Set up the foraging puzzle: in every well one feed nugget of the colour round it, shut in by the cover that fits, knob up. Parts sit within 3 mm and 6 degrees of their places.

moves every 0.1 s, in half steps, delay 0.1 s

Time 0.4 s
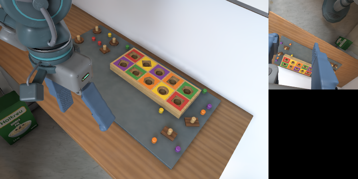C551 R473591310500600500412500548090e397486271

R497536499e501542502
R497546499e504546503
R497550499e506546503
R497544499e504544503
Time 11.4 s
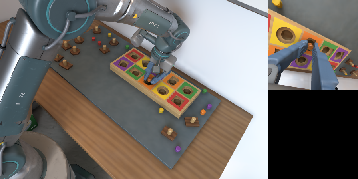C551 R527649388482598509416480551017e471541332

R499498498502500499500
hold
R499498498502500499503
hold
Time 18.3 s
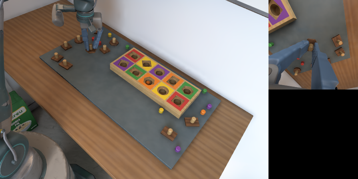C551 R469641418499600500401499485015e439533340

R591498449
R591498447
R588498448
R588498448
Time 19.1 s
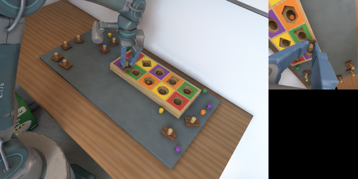C551 R508641397498600500401498485015e454534333

R588500450
R584504451
R562516462
R536526477
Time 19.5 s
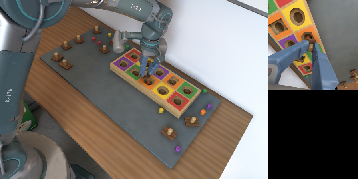C551 R525642387498600500401498485015e461536331

R513518492500500498500
hold
hold
hold
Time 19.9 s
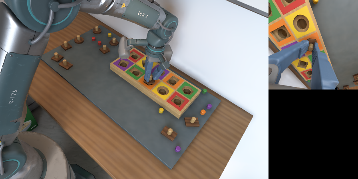C551 R528646386498600500401498485015e464538332

R498498500
R496498499
R496498501
R496498501
hold
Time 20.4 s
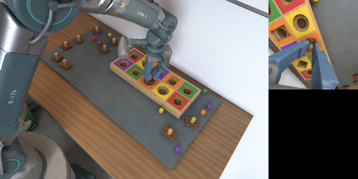C551 R528646386498600500401498485015e464538332

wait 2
R496500499
R496502499
R498506498
R498508498
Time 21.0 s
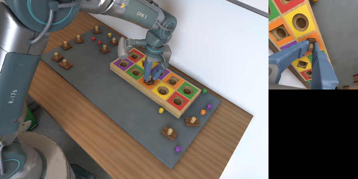C551 R527647386498600500401498485015e464538332

R498506500
hold
hold
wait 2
R498500498
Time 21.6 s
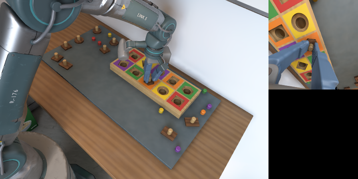C551 R527648386498600500401498485015e465538332

R498502498500500500511
R498502500
hold
hold
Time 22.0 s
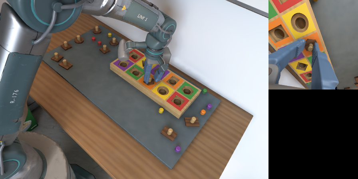C551 R528649386498600500401498485026e465538333

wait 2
R490464501
R479434505
R450440525
R422470547
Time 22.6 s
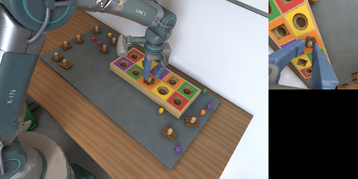C551 R525640387499600500401499485026e460535331

R408490561
R410494564
R411496566499498504500
R413498570499494508500
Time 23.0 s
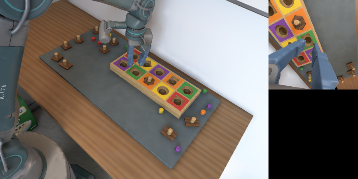C551 R508638398499600499401499485026e453534333

R418500575498494512500
R419500577500494512500
R423498580500494510500
R426496580501492510500
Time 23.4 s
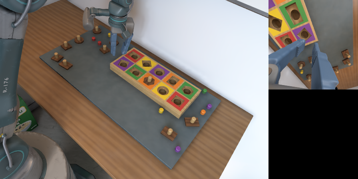C551 R488638417492600498402491480026e449538344

R429498584498492512500
R434500587498494512500
R437502589498494510500
R440504588500492510500
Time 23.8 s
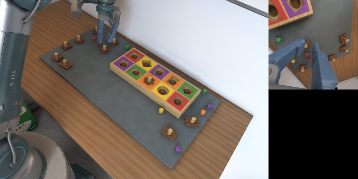C551 R473638436485599495404484475026e448546358

R444514588500492510500
R452526583498494510500
R466542559498494510500
R483548532499496508500
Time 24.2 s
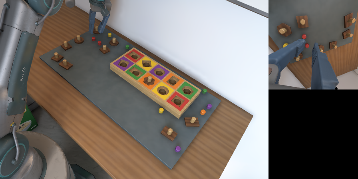C551 R461643454478597492407477470026e447560373

R494530509501498504500
R500508500
hold
hold
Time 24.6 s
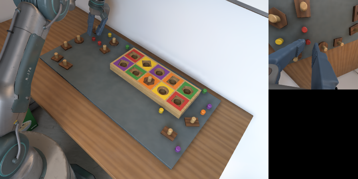C551 R460648457476597491409474469026e448563375

R500498498
hold
R501496496
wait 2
R501498496
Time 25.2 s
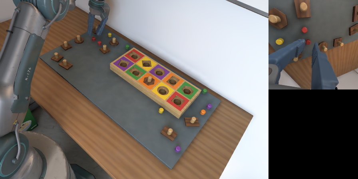C551 R460648457476597491409474469026e448563375

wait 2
R500522498
R501544496
R501542496
R500520498
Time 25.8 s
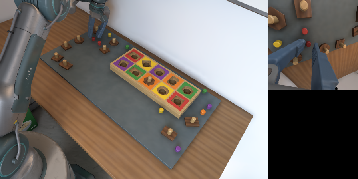C551 R460654457476597491409474469026e448564376

R500506498
hold
hold
R500498498500500502491
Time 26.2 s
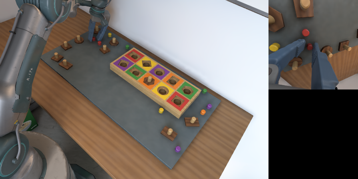C551 R460657457476597491409474469026e448565376

hold
hold
hold
R500492498
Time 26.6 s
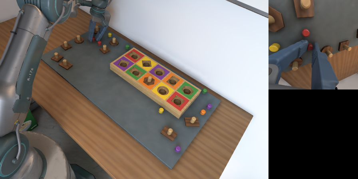C551 R460657457475596491409473469017e449565376

R500474498
R500460498
R500468498
hold
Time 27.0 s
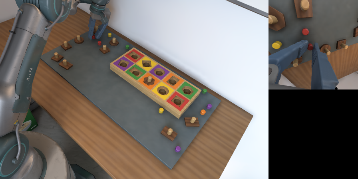C551 R460652457475596491409473469017e448564375

hold
hold
hold
R514470488500506498500
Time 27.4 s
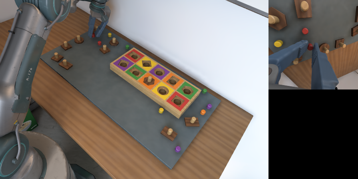C551 R460651457475596491409473469017e448564375

R532446477502512498500
R556448462502514498500
R577466449500514498500
R588482442500514498500
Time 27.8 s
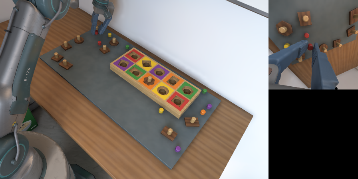C551 R467644452476597494406475475017e450558370

R590490440500514498500
R589496440500512496500
R587498442500512496500
R586498440500514498500
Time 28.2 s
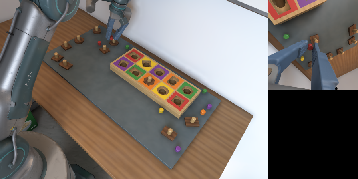C551 R489642438477597497404477486017e460553360

R587500440500514498500
R585510444500514496500
R577520450500514496500
R547530467498512496500
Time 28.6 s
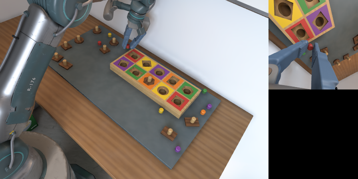C551 R508643426478598500403478497017e468552354

R518534484500508498500
R501522496500504498500
R500506498
hold
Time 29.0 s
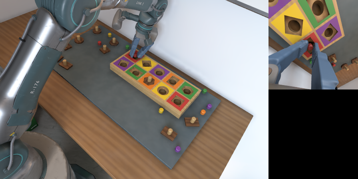C551 R512649423479598501402479502017e470553354

hold
hold
hold
R496496501
hold
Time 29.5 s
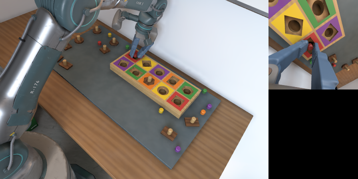C551 R512649423479598501402479502017e469553354

hold
R498498498
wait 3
R498498498500500500503
hold
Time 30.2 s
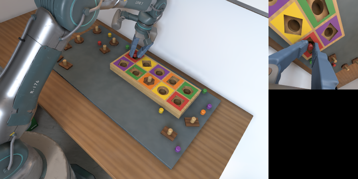C551 R512649423479598501402479502020e469553354

hold
hold
hold
hold
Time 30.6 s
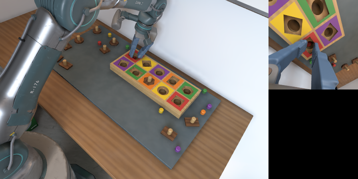C551 R512649423479598500402479502020e469553354

hold
R496494499
R477480495500500498500
R454468491499500494506
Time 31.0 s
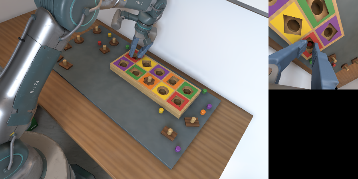C551 R510648423479598500402479502020e468552353

R427472487501500492500
R407486483501500494500
R399494481499500494500
R397496481499500492500
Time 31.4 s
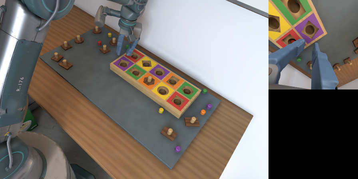C551 R492645420485599500401485502026e455541347

R397498482499498492500
R397496481499498494500
R398496481499500494500
R398496480500500494500
